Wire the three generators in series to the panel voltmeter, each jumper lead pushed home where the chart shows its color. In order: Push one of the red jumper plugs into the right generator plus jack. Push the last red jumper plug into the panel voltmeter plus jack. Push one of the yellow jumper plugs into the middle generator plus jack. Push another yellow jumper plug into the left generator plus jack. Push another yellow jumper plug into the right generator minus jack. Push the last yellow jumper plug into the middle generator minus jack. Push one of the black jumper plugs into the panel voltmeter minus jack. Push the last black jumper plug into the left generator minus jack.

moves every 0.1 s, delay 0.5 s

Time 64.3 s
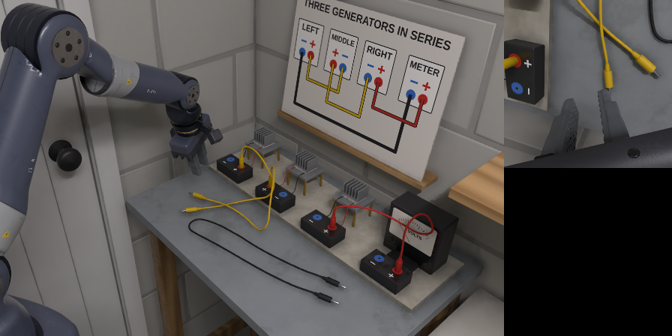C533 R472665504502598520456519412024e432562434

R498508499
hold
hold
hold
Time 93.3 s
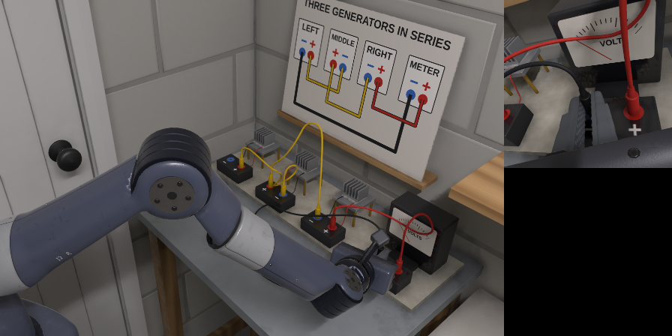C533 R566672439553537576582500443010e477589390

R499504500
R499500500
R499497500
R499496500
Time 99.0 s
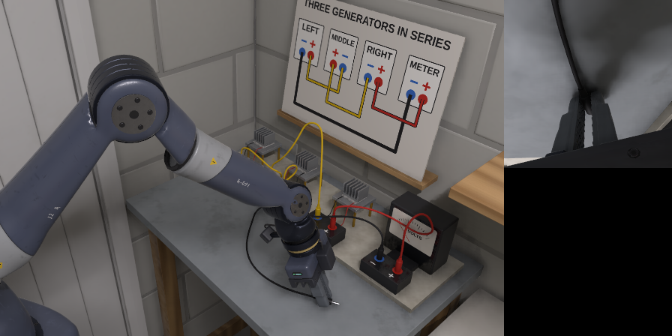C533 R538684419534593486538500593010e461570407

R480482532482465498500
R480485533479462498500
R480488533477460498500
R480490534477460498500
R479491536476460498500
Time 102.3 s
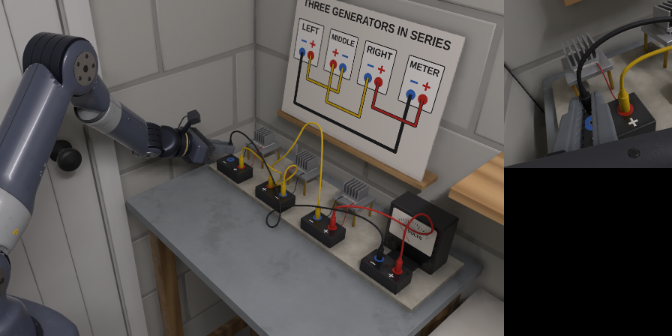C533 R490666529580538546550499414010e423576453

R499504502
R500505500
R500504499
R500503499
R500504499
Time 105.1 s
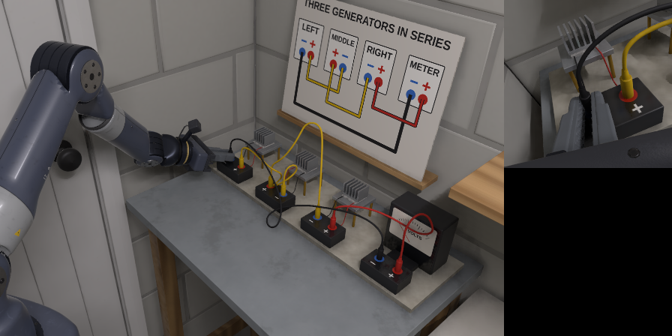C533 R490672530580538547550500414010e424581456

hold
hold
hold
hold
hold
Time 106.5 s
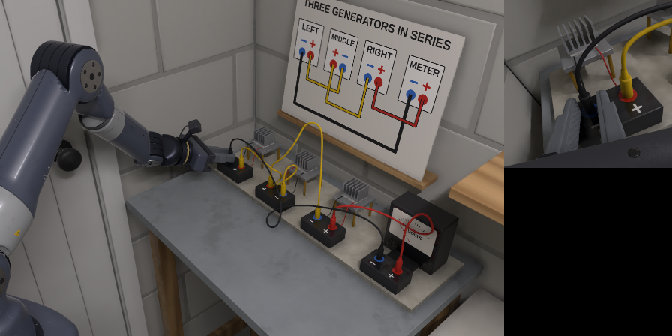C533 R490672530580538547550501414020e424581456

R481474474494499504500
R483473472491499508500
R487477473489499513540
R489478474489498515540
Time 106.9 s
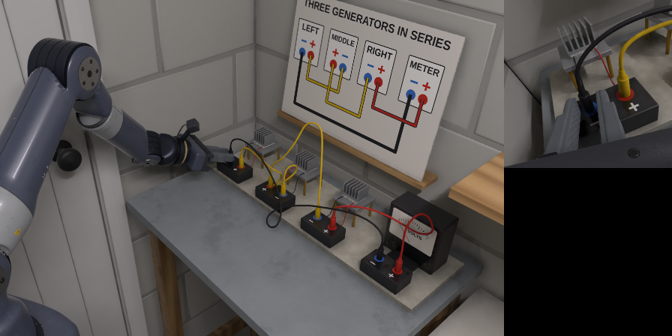C533 R487669528579539547551500414020e422577454

R489480474491497514540
R490481474493496512540
R491482473493497510540
R491482473492498509540
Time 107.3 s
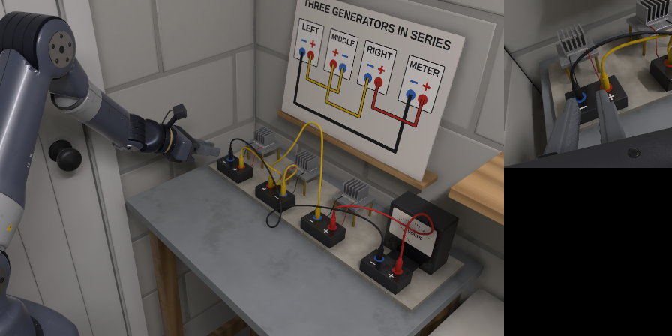C533 R479658517573553543553495415026e417562441

R491483473491499510540
R492484475490498511539
R492485478490498513500
R493487482491497514500
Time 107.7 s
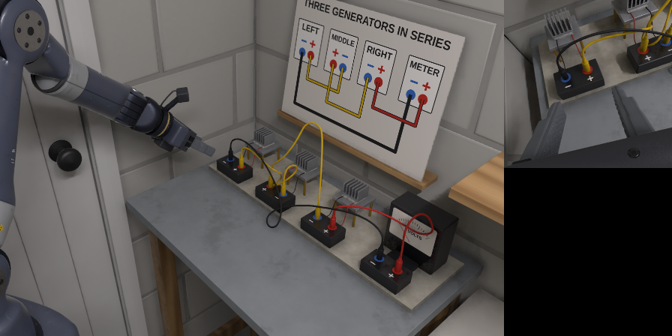C533 R475650505560570539558495418062e414551426

R495490487493497513500
R497491491497497509500
R498491494499498506500
hold
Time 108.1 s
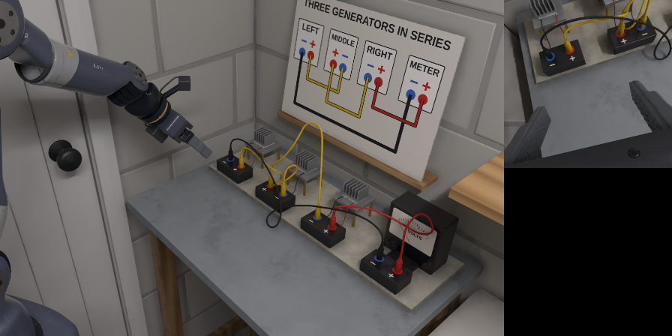C533 R471643495547583529561494421098e412545416

R500499498500500501500
hold
R500499499
hold
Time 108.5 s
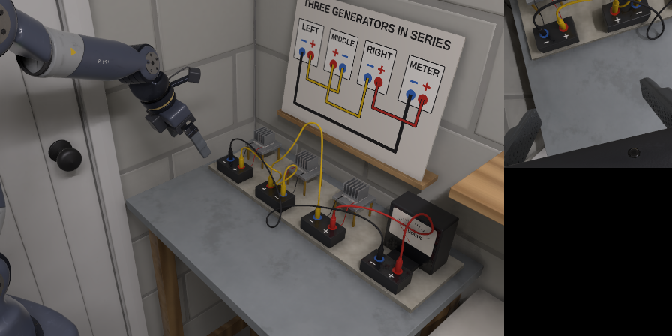C533 R469638491532591526565499424110e412544412

hold
hold
hold
hold
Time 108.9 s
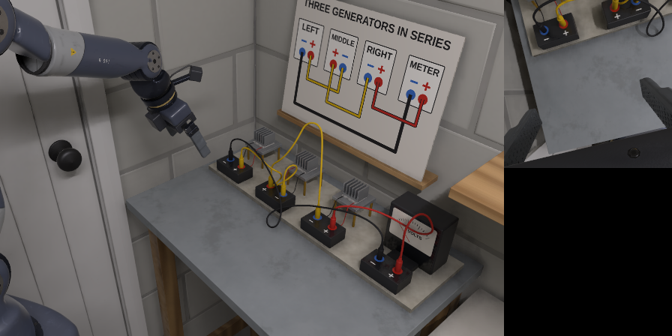C533 R469638490532591526565499424110e412544411

hold
hold
hold
hold
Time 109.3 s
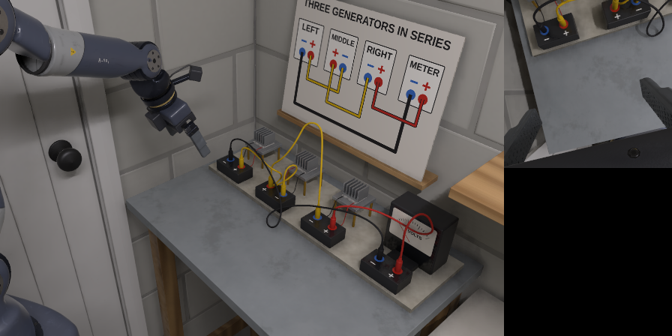C533 R469638490532591526565499424110e412544411

hold
hold
hold
hold
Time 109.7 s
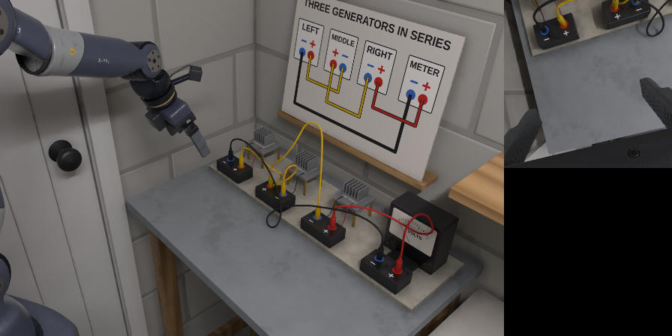C533 R469638490532591526565499424110e412544411

done
